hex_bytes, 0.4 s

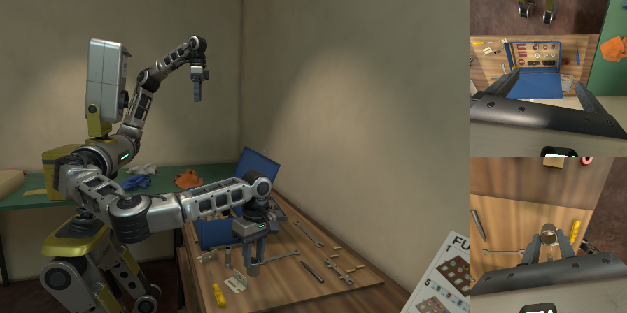R 57 419 633, 0 100 0, -79 0 -61, 33. L -153 13 1134, 0 100 0, -6 0 100, 110. Base. Camera 549, 0 22 98, 100 -2 0

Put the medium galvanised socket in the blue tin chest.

4BF7235488047F35A3FFF800800800800800800000800800800
